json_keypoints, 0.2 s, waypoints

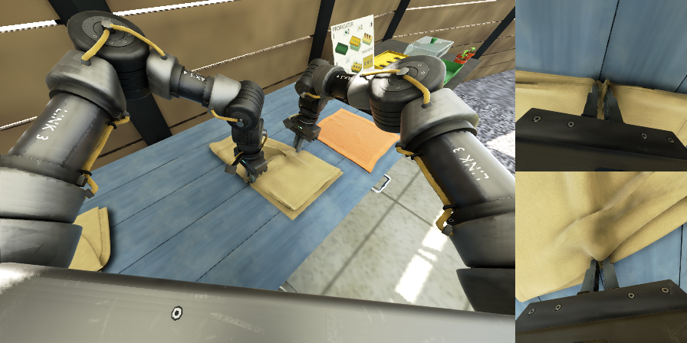R 645 -110 816, -10 10 -99, 71 71 0, 9. L 478 60 819, 0 -1 -100, 70 71 0, 11. Base. Head 5 52. Camera 123 6 1312, 61 5 -79, 9 -100 0
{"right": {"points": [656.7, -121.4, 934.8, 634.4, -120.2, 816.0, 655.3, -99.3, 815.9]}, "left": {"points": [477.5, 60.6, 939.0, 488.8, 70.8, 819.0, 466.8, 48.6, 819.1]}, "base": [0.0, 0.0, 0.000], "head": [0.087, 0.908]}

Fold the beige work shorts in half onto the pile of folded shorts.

{"right": {"points": [657.7, -121.2, 932.4, 637.2, -118.2, 813.5, 654.5, -100.9, 813.5]}, "left": {"points": [478.0, 61.4, 934.6, 487.7, 70.8, 814.6, 468.3, 51.3, 814.7]}}
